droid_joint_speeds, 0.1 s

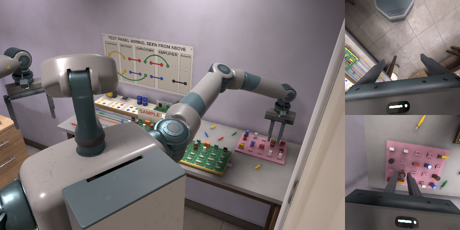R joints 106 60 99 67 74 73 120, 103 -918 58, 0 0 -100, 90 44 0, 32. L joints 104 17 -87 86 -77 97 -110, 623 28 254, 0 0 -100, 0 100 0, 128. Torso joints 647. Base. Camera -440 150 837, 68 -53 -51, -61 -80 2

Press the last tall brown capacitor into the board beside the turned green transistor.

[-0.05, 0.02, 0.09, -0.01, 0.00, -0.06, 0.00, 0.75, 0.00, 0.01, 0.00, 0.01, 0.00, 0.00, 0.00, 0.00, 0.000, 0.000, 0.000, 0.00]
